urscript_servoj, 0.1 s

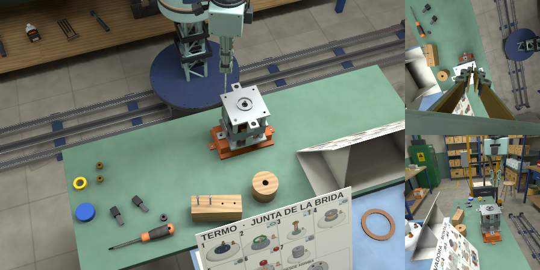R joints 7 30 104 0 46 -72, 761 -94 351, 0 0 -100, -90 43 0, 7. Torso joints 235. Base. Camera 1534 -377 1286, -52 14 -85, 30 95 -3
servoj([0.1274, 0.5263, 1.8073, -0.0022, 0.8055, -1.2496])
rq_move(244)
set_torso([0.235])
set_base([0.000, 0.000, 0.0000])

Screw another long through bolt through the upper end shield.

servoj([0.1283, 0.5378, 1.8130, 0.0018, 0.7926, -1.2543])
rq_move(255)
set_base([0.000, 0.000, -0.0001])
